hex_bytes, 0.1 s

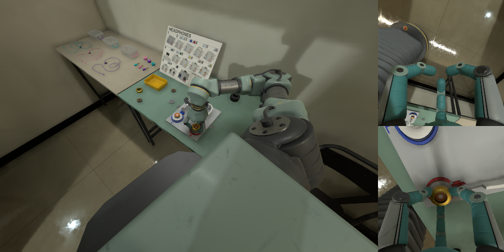R 40 542 369, 0 100 0, 99 0 10, 37, tips 0 -28 146, 23 13 146, -22 12 146. L -469 384 -96, 0 100 0, -96 0 -28, 22, tips 0 19 133, 17 -10 132, -17 -9 133. Base. Head -41 55. Camera 583, 0 82 57, 100 0 0

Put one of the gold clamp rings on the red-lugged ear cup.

7FB7FD8007FC803AD5D7C800800800800800800800800800800800800800800800D7B800800800800800800800800800800800800800800
